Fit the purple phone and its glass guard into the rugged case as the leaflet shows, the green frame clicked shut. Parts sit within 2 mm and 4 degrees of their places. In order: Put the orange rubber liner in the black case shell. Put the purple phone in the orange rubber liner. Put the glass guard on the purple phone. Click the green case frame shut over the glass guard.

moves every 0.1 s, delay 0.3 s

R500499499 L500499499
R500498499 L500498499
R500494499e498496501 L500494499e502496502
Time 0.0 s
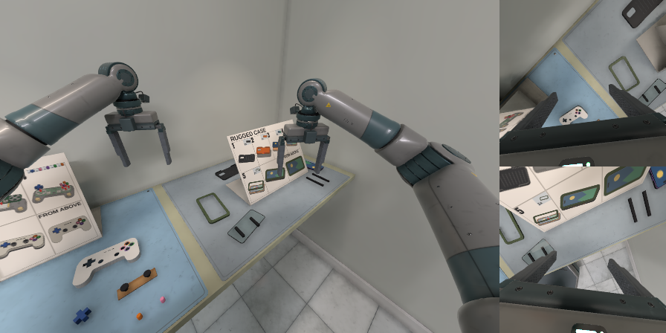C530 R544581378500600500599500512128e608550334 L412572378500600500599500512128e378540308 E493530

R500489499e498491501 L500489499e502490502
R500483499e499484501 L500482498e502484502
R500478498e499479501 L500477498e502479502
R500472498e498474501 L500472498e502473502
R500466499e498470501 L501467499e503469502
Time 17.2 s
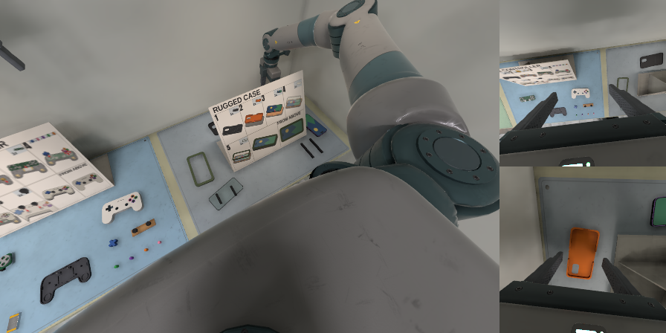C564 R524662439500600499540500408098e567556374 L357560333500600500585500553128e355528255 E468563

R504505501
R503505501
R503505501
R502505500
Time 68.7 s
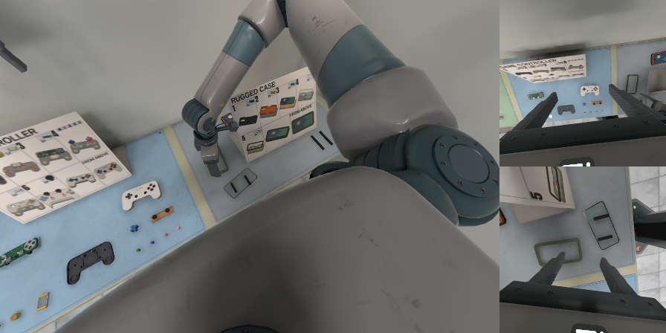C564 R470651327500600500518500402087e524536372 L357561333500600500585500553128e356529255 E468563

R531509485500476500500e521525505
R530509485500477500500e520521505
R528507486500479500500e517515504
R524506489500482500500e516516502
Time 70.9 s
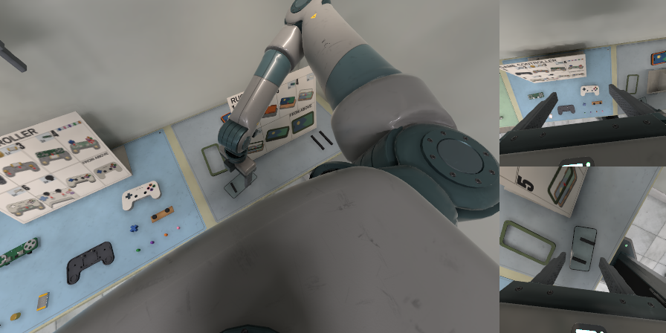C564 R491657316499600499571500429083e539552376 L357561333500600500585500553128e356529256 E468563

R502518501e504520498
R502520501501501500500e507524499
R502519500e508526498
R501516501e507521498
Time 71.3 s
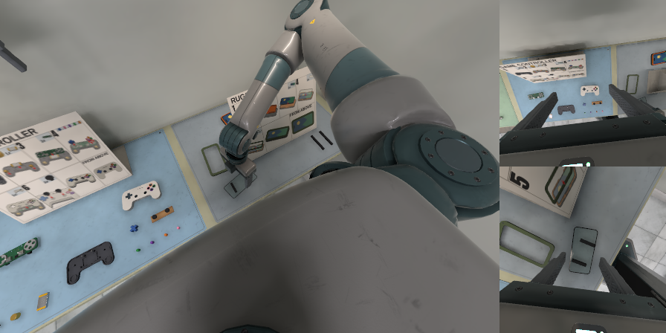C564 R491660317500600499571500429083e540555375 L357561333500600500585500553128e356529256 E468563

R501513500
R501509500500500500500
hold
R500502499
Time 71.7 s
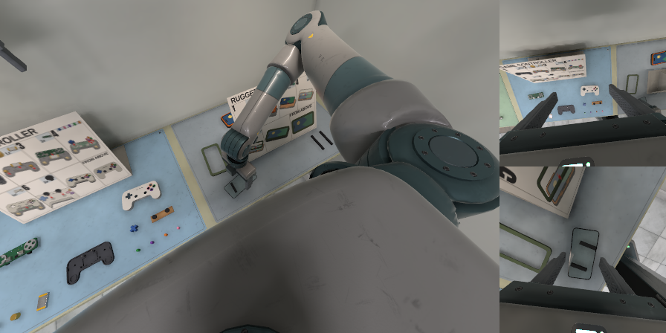C564 R492667317500600500570500429083e542563375 L357561333500600500585500553128e356529255 E468563

R500501499
hold
hold
hold
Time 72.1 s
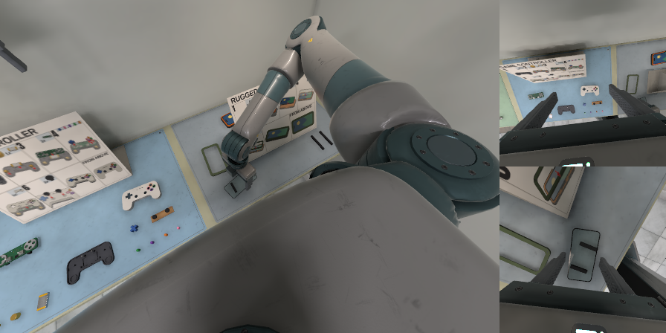C564 R492669317500600500570500429083e542565375 L357561333500600500585500553128e356529256 E468563

R501499499500500500495
hold
R501500499
R501502500
R501504500
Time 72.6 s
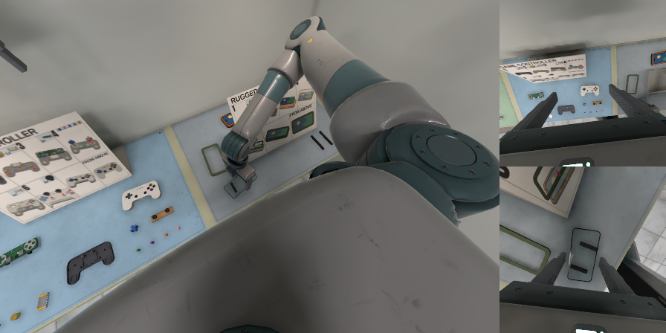C564 R491670317500600500570500429078e542565374 L357561333500600500585500553128e355529255 E468563

R501505500
R501506499
R500507499
R500508499
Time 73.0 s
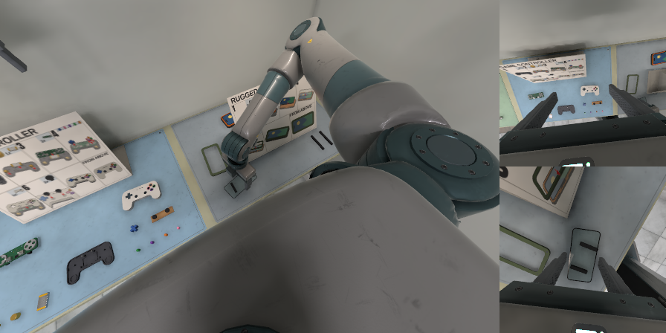C564 R492670317500600500570500429078e542566374 L357561333500600500585500553128e356529256 E468563

R500507499
R501506499
R501504499
hold
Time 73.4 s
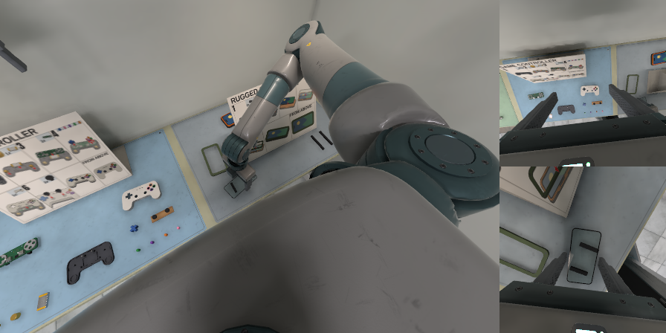C564 R491673317500600500570500429078e542568374 L357561333500600500585500553128e355529256 E468563

hold
hold
hold
R501500500500500500496
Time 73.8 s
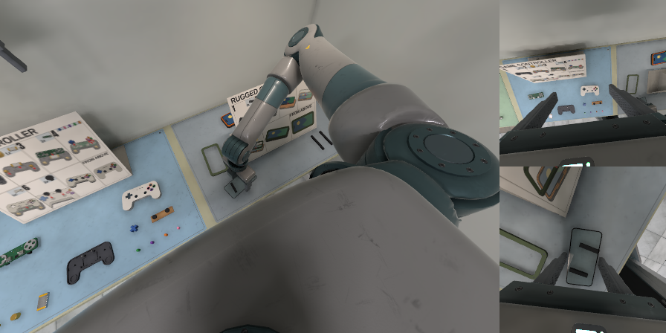C564 R491674317500600500570500429078e542569374 L357561333500600500585500553128e355529255 E468563

hold
hold
R501499499500500500496
hold
R500499499501500500496
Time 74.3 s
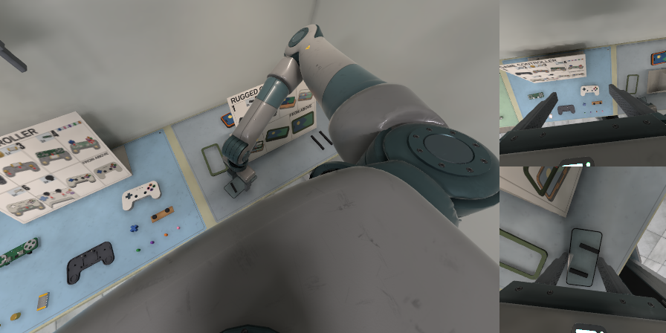C564 R492675318500600499570500429074e542569374 L357561333500600500585500553128e356529256 E468563

hold
hold
hold
R501500499500500500496
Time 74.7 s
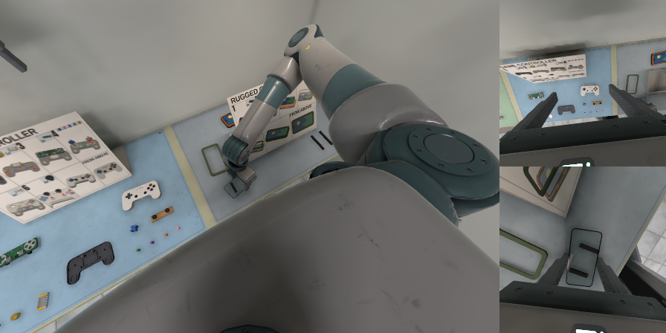C564 R491675317500600500570500429069e542569374 L357561333500600500585500553128e355529255 E468563

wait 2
R501497499
R501493499
R501485499
R500479499
R497476501e498479504
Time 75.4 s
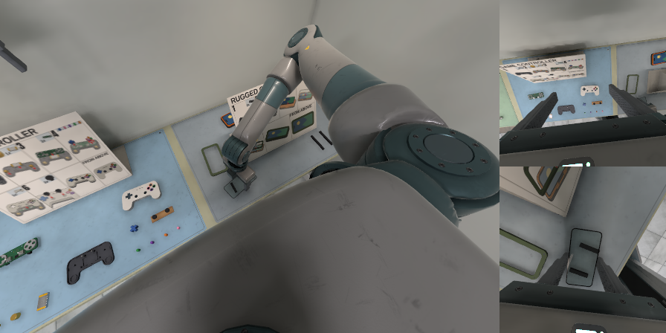C564 R491675317500600500570500429069e542569374 L357561333500600500585500553128e356529255 E468563

R492477503500501500500e494479503
R483479507e490478503
R475482512500502500500e485479501
R467485518500502500500
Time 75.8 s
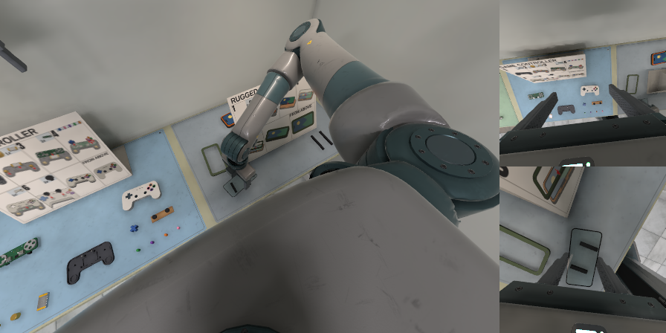C564 R491669317500600500570500429069e542566374 L357561333500600500585500553128e355529255 E468563

R462488522500502500500
R460491524500502501500
R462494525500502501500
R465497526500502501500
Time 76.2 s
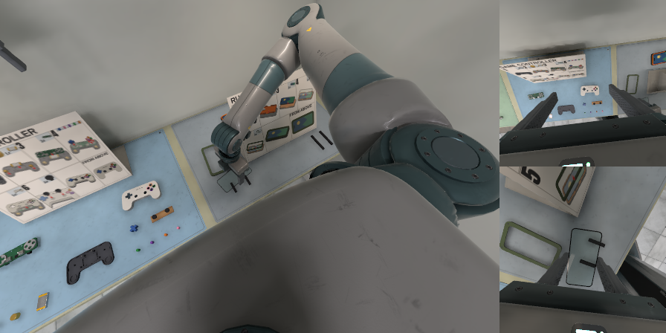C564 R484663321500600500569500427069e537558375 L357561333500600500585500553128e356529256 E468563

R469499526500502501500
R471500527500502501500e488496498
R472500529500502501500
R472499532500502500500
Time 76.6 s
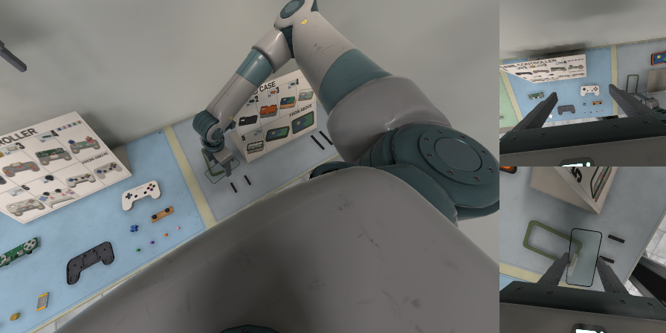C564 R471661329500600500567500426069e532555374 L357561333500600500585500553128e356529255 E468563

R473498533501502500500
R473498534501502500500
R475498535501502501500
R478498536500502501500
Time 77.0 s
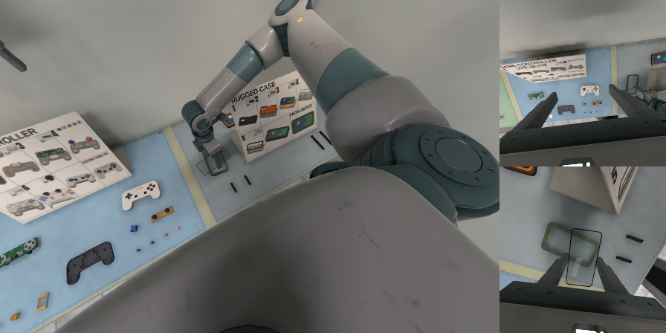C564 R462661339500600499565499424069e528554374 L357561333500600500585500553128e356529255 E468563

R482499536500502501500
R486499536500502501500
R490500536501502500500e494502498
R495500537501502500500e496501499
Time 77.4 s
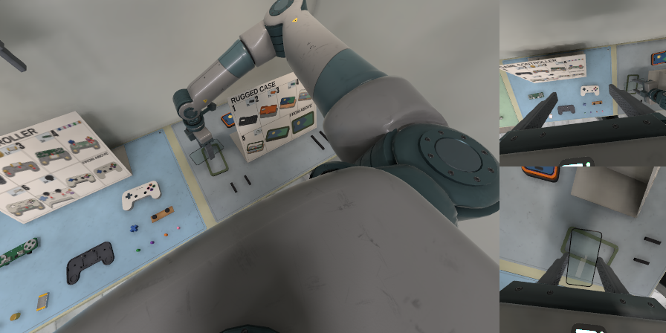C564 R453661350500600499564499423069e525554373 L357561333500600500585500553128e356529255 E468563

R499500537
R502500539501502501500
R505500541
R506501543
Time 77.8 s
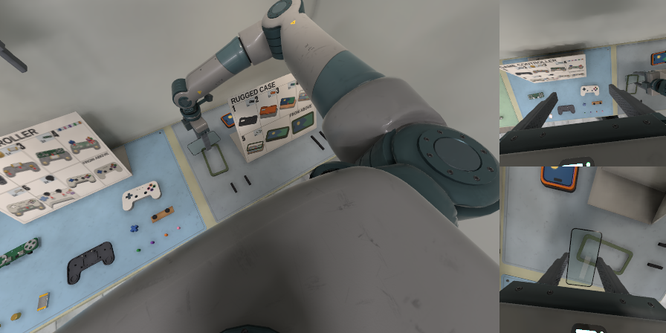C564 R449661362500600499562499421069e524555372 L357562333500600500585500553128e356529255 E468563

R507503543500501500500
R508503541500502500500
R508504539
R510504536
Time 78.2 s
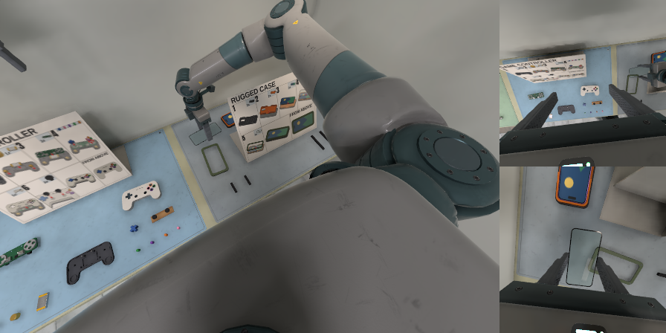C564 R449661374500600499561500421069e526556373 L357561333500600500585500553128e356529255 E468563

R512504534501501500500
R516502531
R521501529
R526501526
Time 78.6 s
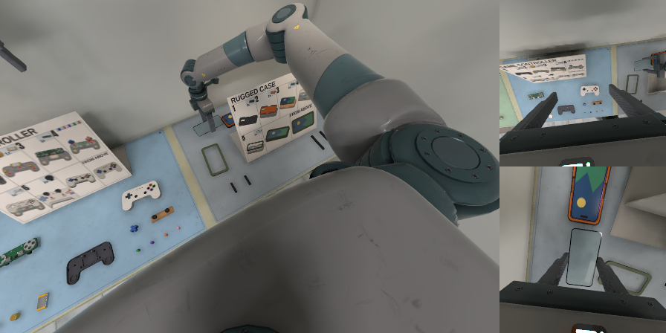C564 R451663389500600499559499419069e527559373 L357561333500600500585500553128e356529255 E468563

R532501525501501500500
R536501522
R540501521
R541503519
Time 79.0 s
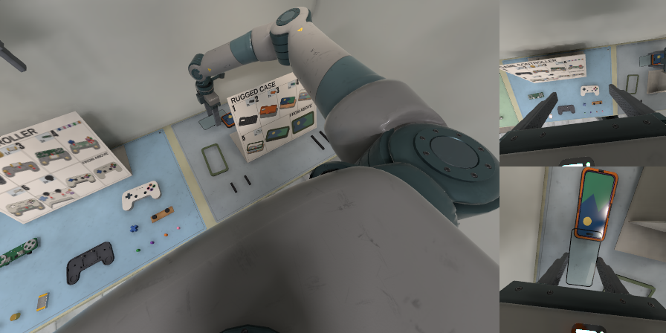C564 R457664399500600499559500419069e531560373 L357561333500600500585500553128e356529255 E468563

R540504518
R536505517e519502501
R530505516
R524506513
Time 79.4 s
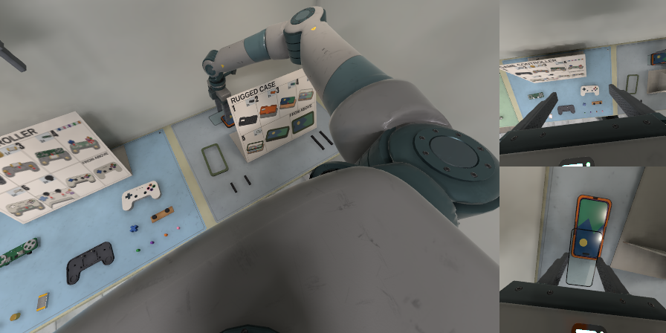C564 R468664406500600500558500419069e540560375 L357561333500600500585500553128e356529255 E468563

R519509510500501499500
R514509506
R508506504
R504503501
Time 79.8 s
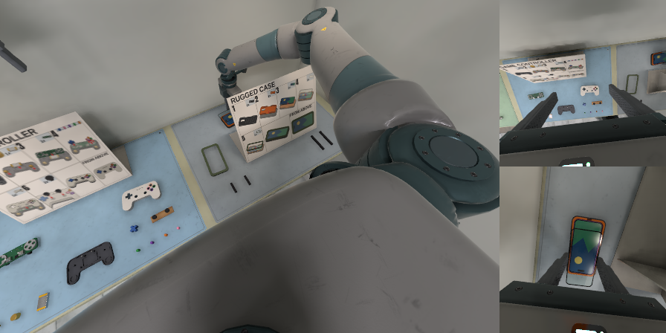C564 R479667412500600500558500419069e547561375 L357561333500600500585500553128e355529255 E468563

R502501500
hold
hold
hold
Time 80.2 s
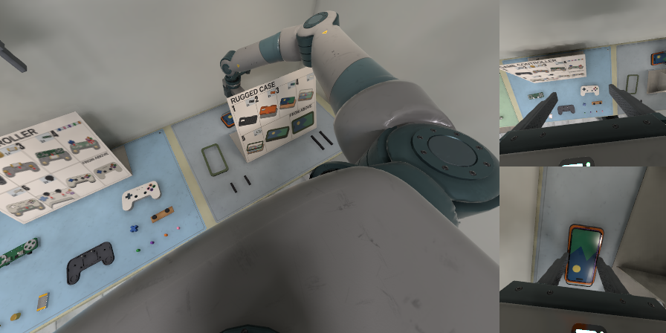C564 R483670414500600500557500418069e548562375 L357561333500600500585500553128e355529255 E468563

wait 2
R501500499
R501501499
R501502499500499501500
R500503499
R501503499
R501503498
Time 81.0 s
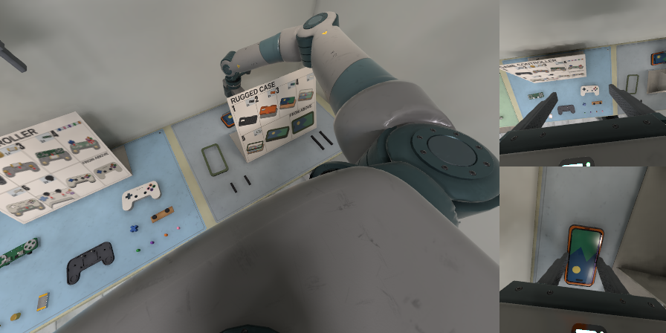C564 R483670415500600500557500418069e548563375 L357561333500600500585500553128e355529255 E468563

R501502498
hold
R501500499
hold
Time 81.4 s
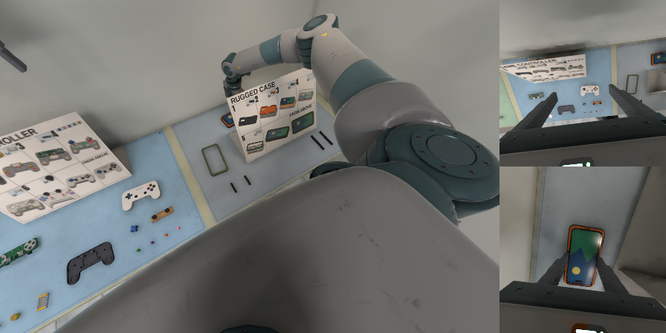C564 R483672414500600500558500419069e548564375 L357561333500600500585500553128e355529255 E468563

hold
R500499499
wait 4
R500498498
hold
hold
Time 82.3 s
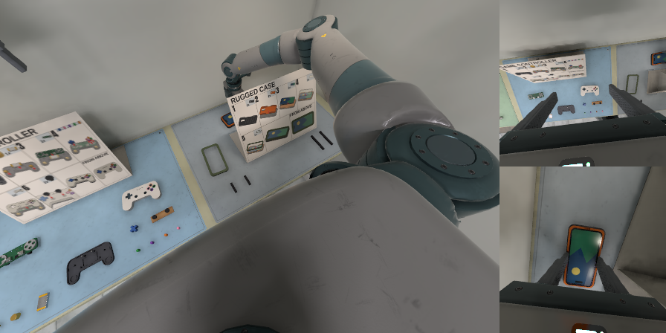C564 R484672414500600500558500419069e548564375 L357561333500600500585500553128e355529255 E468563

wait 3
R501499500
hold
hold
R500500499
hold
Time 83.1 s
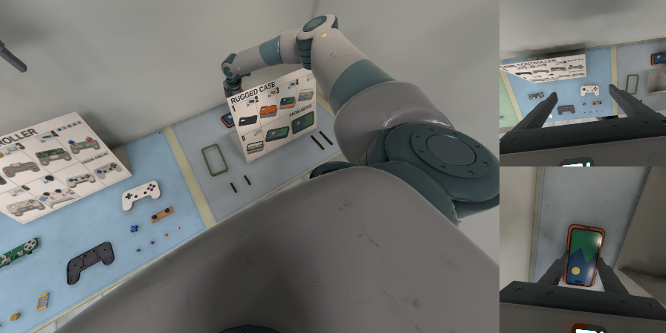C564 R483672414500600500558500419069e548564375 L357561333500600500585500553128e355529255 E468563

hold
R500500498
R500501498
hold
R500499499
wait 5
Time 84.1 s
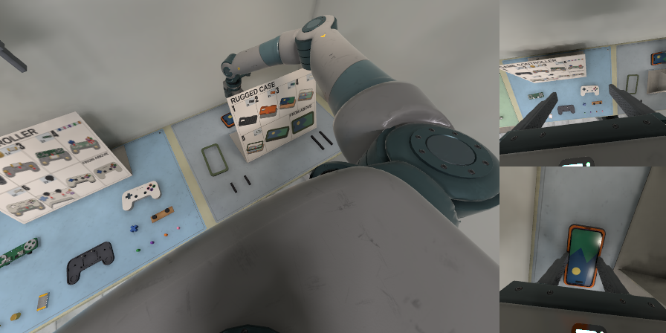C564 R483672415500600500558500419069e548564375 L357561333500600500585500553128e355529255 E468563

R501499498500501500514
R501499498500501500505
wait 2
R500498499500500500510
hold
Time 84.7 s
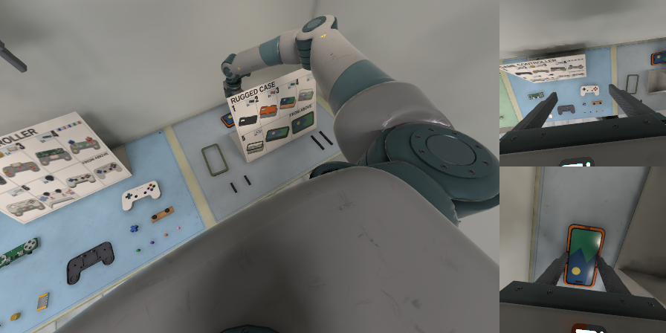C564 R483672414500600500558500418074e548564375 L357561333500600500585500553128e355529255 E468563

hold
hold
R501498499501500500511
R501496499
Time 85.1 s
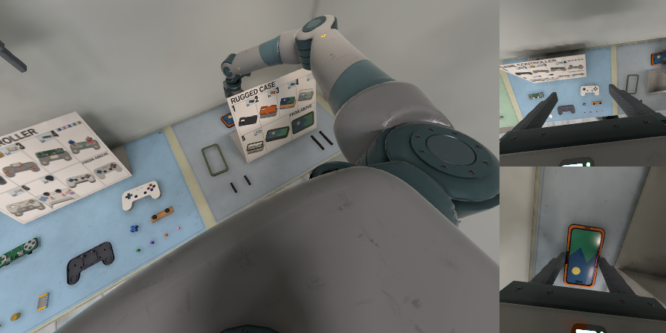C564 R483672414500600500557500418084e548564375 L357561333500600500585500553128e355529255 E468563

R501493499500500500507
R501489500
R500487500
R500487499
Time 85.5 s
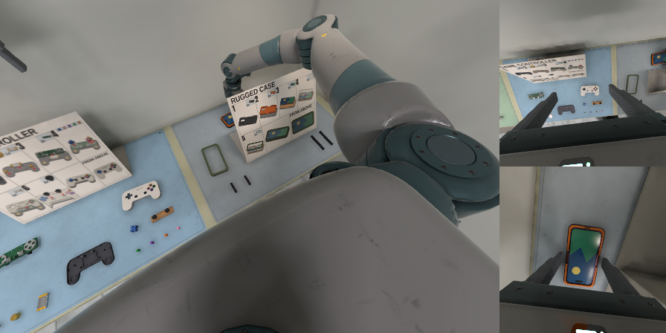C564 R483672414500600500557500418102e548564375 L357561333500600500585500553128e355529255 E468563

R501489498
R501492498
hold
hold
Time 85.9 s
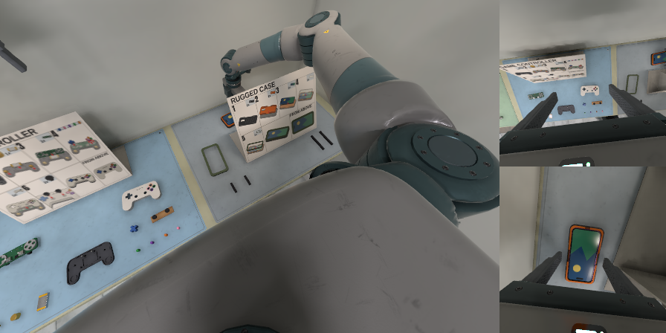C564 R483668414500600500557500418102e549562375 L357561333500600500585500553128e355529255 E468563

hold
R497498498
R492497495500499500500
R482495491501498500500
R472493486501497500500
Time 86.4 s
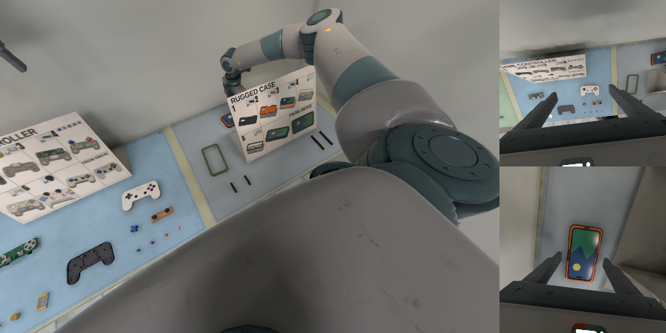C564 R483667414500600500557500418102e550561375 L357561333500600500585500553128e355529255 E468563

R461490480500496500500
R453489475500495500500
R450488472500494500500
R452489471500494500500
